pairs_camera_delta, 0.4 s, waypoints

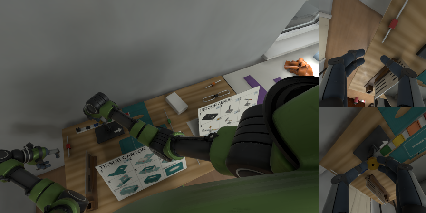R -339 83 844, 0 51 86, 97 20 -12, 20, tips 0 -20 144, 12 17 146, -12 18 146. L -573 286 777, 0 50 86, 72 -60 35, 36, tips 0 27 145, 12 -26 146, -12 -26 146. Base. Camera 1708, 0 -50 -86

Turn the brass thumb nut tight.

R: position x=+0 y=-1 z=-3 rotation rx=+0.4 ry=-13.1 rz=-22.3 grip=+8 thumb thumb_x=+0 thumb_y=-4 thumb_z=+0 index index_x=+0 index_y=+4 index_z=+0 middle middle_x=+0 middle_y=+4 middle_z=+0 | L: position x=+0 y=+0 z=+0 grip=+1 thumb thumb_x=+0 thumb_y=+0 thumb_z=-1 index index_x=+0 index_y=+0 index_z=+0 middle middle_x=+0 middle_y=+0 middle_z=+0 | base forward=+0 left=+0 turn_left=+0.0
